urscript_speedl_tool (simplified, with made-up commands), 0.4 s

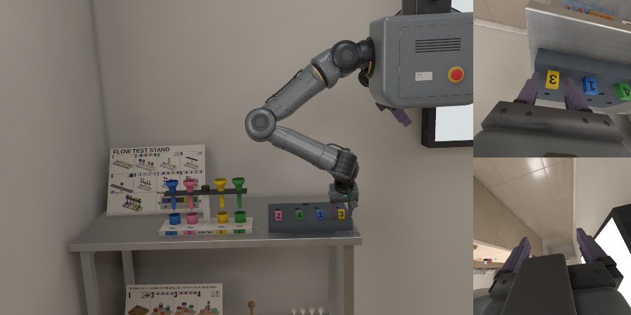R 607 239 1666, 57 81 -10, 16 0 99, 94. L 347 539 1548, 3 87 50, -100 0 7, 50. Camera 606, -1 20 98, 100 5 0

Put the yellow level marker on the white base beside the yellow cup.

right: speedl(in_tool([0.000, 0.000, 0.000, 0.00, 0.00, 0.00]), a=5)
right: rq_move(0)
left: speedl(in_tool([0.003, 0.001, 0.007, 0.00, 0.00, 0.00]), a=5)
left: rq_move(212)
